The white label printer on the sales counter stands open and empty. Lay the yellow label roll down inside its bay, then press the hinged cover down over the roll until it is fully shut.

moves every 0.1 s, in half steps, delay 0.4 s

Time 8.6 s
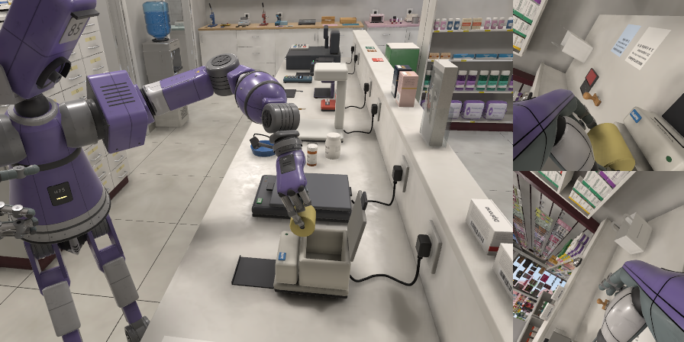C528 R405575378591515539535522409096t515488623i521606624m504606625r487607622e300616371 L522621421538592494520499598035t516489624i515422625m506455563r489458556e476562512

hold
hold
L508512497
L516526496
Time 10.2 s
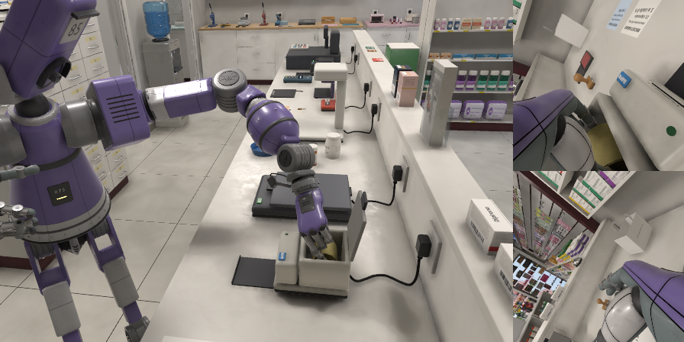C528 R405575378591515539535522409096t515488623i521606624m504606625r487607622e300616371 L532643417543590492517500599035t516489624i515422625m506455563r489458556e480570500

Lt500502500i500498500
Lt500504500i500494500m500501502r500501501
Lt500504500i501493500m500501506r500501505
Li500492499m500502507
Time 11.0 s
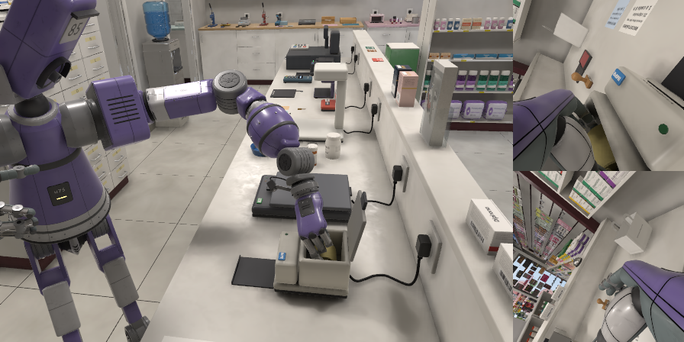C528 R405575378591515539535521409096t515488623i521606624m504606625r487607622e300616371 L532645417543590492517500599039t516491625i515418626m506456568r489459560e481571500

L502418500500500496500t498511499i499489498m500500502
L508418499499500492500t499500500i499497499
L516412498499500488500t500495500i499503500
L524408499498500480500i500505501
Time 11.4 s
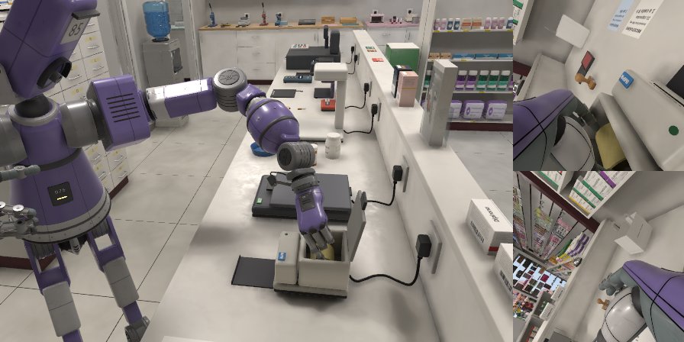C528 R405575378591515539535521409096t515488623i521606624m504606625r487607622e300616371 L532637417543590492517501599048t515497624i516411625m506456573r490460565e480568502

L534402496497500474500
L546406493495500472500
L563420489495500474500
L585454487498500484500
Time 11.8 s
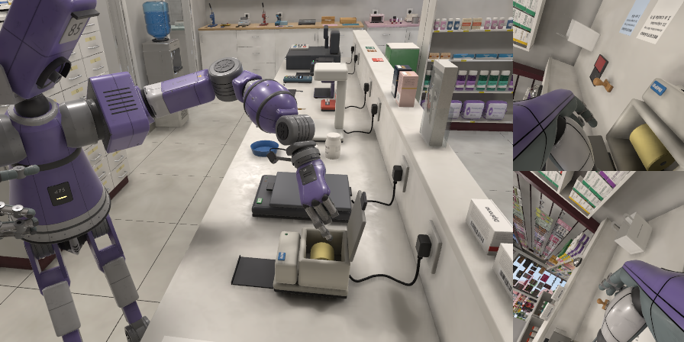C528 R405575378591514539535522409096t515488623i521606624m504606625r487607622e300616371 L535621417549587491517500598049t515497624i515409624m506457574r490459566e479563504

L591488484499500490500
L565530487
L535552492
L512550499
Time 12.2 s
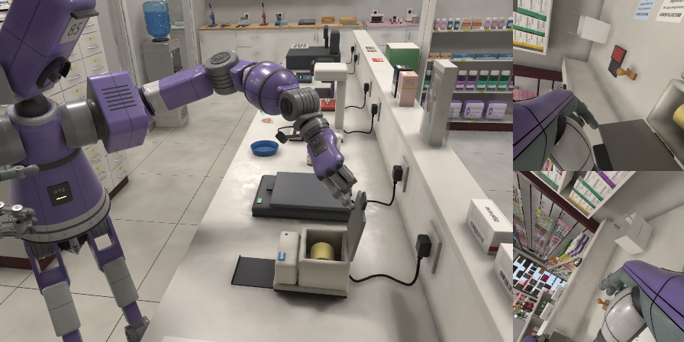C528 R405575378591514539535521409096t515488623i521606624m504606625r487607622e300616371 L549602415565575489517500598046t515495624i515412625m506457574r490459566e478559500

L500534500
hold
hold
hold
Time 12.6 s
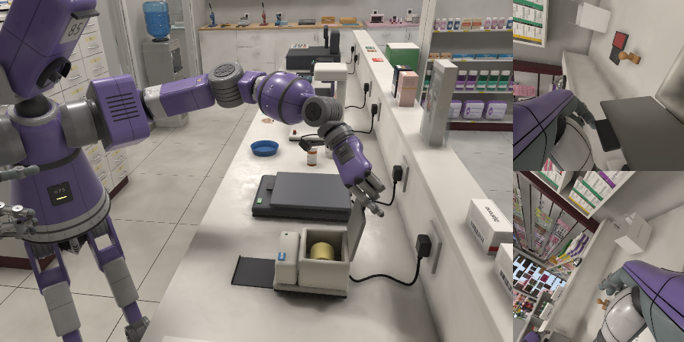C528 R405575378591515539535522409096t515488623i521606624m504606625r487607622e300616371 L558609413566574489517500598045t515495624i515412625m506457574r490459566e480564493

L484502504500500502500
L467504508500500504500
L449504510501500506500
L439504511501500508500e490472539
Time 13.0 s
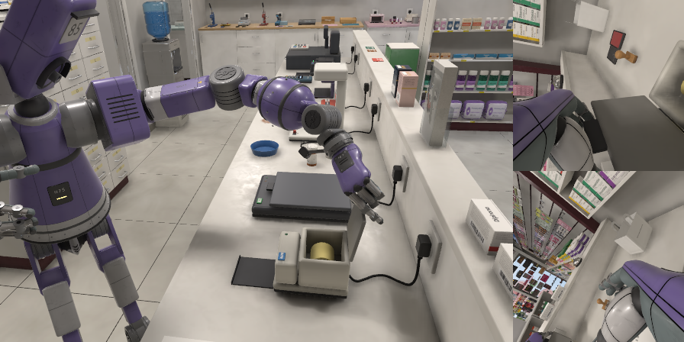C528 R405575378591515539535521409096t515488623i521606624m504606625r487607622e300616371 L558612413566574488517500598045t515495624i515412625m506457574r490459566e480566493

L431506513503500512500
L427512514503500514500
L423524514504500518500
L427538514502500518500
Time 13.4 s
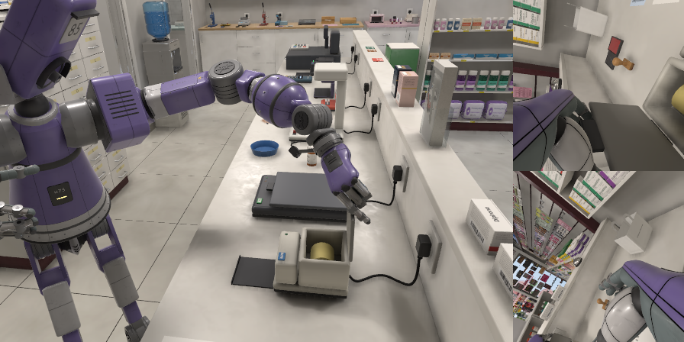C528 R405575378591514539535521409096t515488623i521606624m504606625r487607622e300616371 L550613415564576489517500598045t515495624i515412625m506457574r490459566e479564498

L435552513504500518500
L449558510504500516500
L462558506504500516500
L476554505501500512500
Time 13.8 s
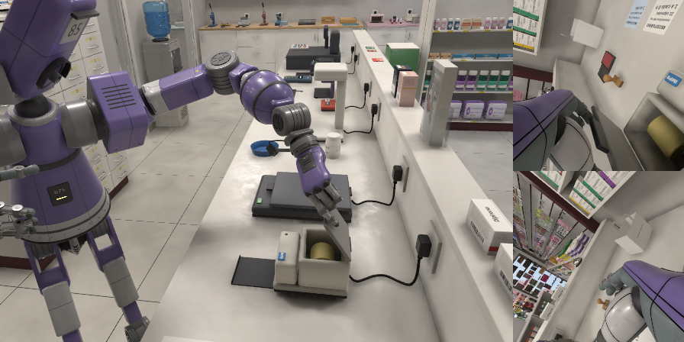C528 R405575378591514539535521409096t515488623i521606624m504606625r487607622e300616371 L535616418556582490517500598045t515495624i515412625m506457574r490459566e477559506

L486546503501500508500
L492540501501500506500
L496530500
L498532502502500504500t501499501
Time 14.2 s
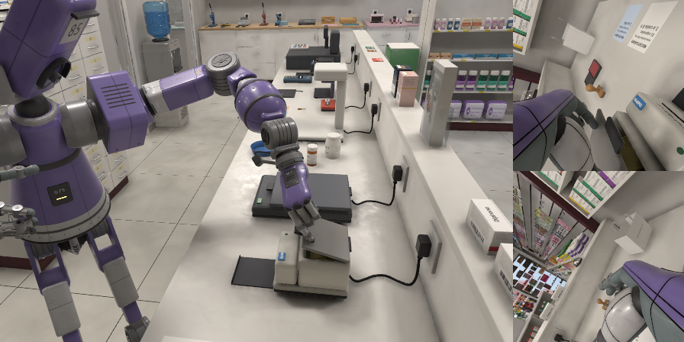C528 R405575378591515539535522409096t515488623i521606624m504606625r487607622e300616371 L524628419547588492517500598045t515495624i515412625m506457574r490459566e477561509

L500532502t503498501
Li503498501
Lt505496501i504497501
Lt506496501i505496501
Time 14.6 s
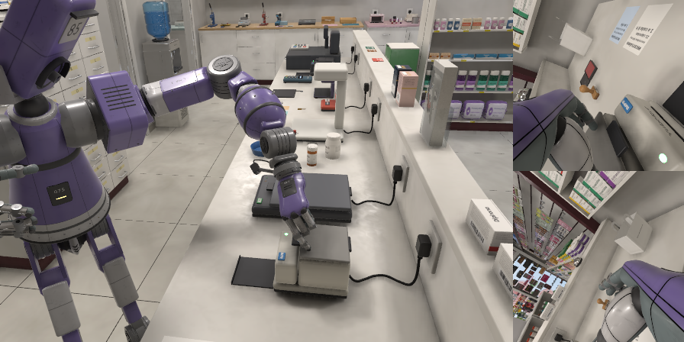C528 R404575378591514539535521409096t515488623i521606624m504606625r487607622e300616371 L523633419544589491517501599046t512496623i513413625m506457574r490459566e478563508

L502526504t506498501i505493501
L502512504t507499501i506492500
L502496504t508498501i506491500
L500466502t507506501i506486499
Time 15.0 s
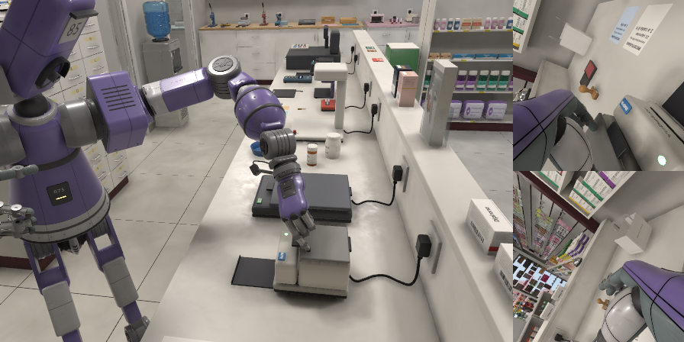C528 R404575378591514539535521409096t515488623i521606624m504606625r487607622e300616371 L523634419544589491517501599046t512497624i513414625m506457574r490459566e478563508

L494434503t506504501i504492500
L478410504t499509500i499494500
L465410508t496506499i496500500
L455422509t496510498i496496499e481472532
L451440509t497505499i497499500
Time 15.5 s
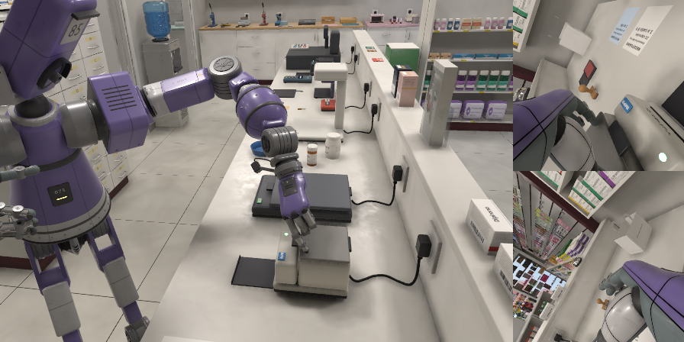C528 R405575378591515539535522409096t515488623i521606624m504606625r487607622e300616371 L523629420543590492517500599054t519499625i519402625m506457574r490459566e477562510

L456462507t499506498i499495498
L470478505i500498499
L484488502
hold
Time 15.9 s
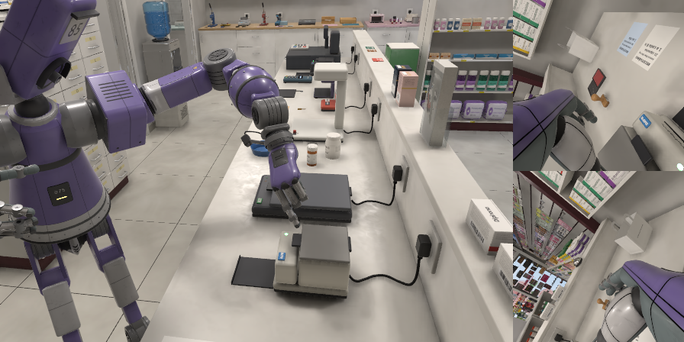C528 R405575378591514539535521409096t515488623i521606624m504606625r487607622e300616371 L517614421543590492517500598063t516506625i516399625m506457574r490459566e474558515

hold
hold
hold
hold
